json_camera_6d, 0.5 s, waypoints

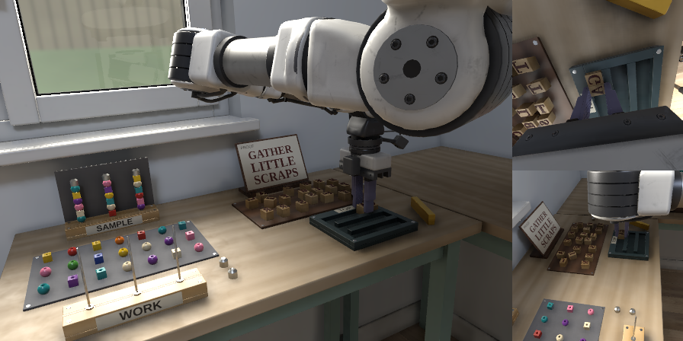R 236 75 818, 5 96 27, 43 22 -87, 25. Base. Camera 336, -6 -96 -27
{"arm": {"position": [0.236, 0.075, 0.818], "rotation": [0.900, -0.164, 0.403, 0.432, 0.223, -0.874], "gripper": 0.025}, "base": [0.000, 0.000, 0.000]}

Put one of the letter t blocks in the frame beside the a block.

{"arm": {"position": [0.236, 0.064, 0.815], "rotation": [0.901, -0.167, 0.401, 0.430, 0.223, -0.875], "gripper": 0.040}, "base": [0.000, 0.000, 0.000]}
